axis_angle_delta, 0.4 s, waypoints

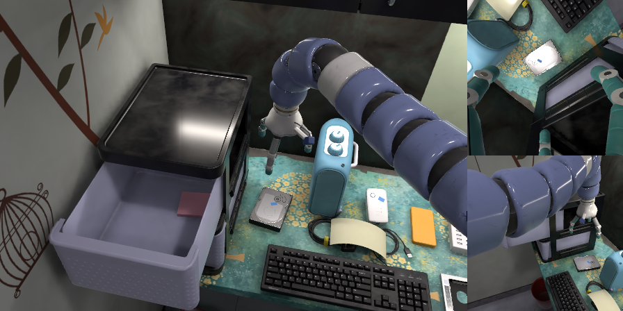R 856 -211 312, 9 -6 -99, 46 89 -1, 133, tips 0 -75 147, 64 37 147, -65 37 147. Camera 239 332 1060, 61 -39 -69, -54 -84 1

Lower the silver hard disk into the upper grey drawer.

position: 0.0 0.0 -10.0; gripper: 13.3; thumb: 0.0 0.0 0.0; index: 0.0 0.0 0.0; middle: 0.0 0.0 0.0
